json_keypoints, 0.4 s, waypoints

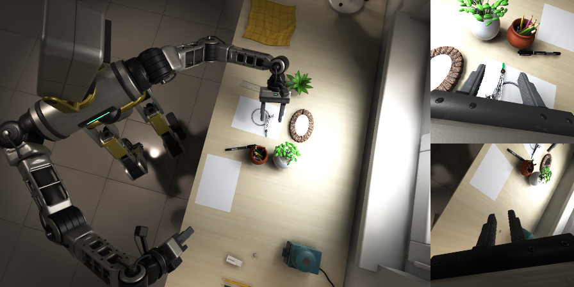R 538 59 1032, -9 58 -81, -10 80 59, 23. L 337 534 824, 64 -41 -65, -57 -82 -4, 60. Camera 481 195 1803, -17 9 -98, 50 86 0
{"right": {"points": [549.1, -10.7, 1128.7, 540.0, 42.2, 1019.3, 536.0, 76.3, 1044.4]}, "left": {"points": [260.7, 583.3, 901.6, 314.6, 500.8, 822.2, 360.4, 566.8, 825.4]}}

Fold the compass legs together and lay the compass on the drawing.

{"right": {"points": [548.9, -11.0, 1128.8, 540.0, 42.0, 1019.4, 535.9, 76.1, 1044.5]}, "left": {"points": [247.7, 591.0, 970.2, 301.5, 508.3, 890.9, 347.3, 574.1, 893.9]}}
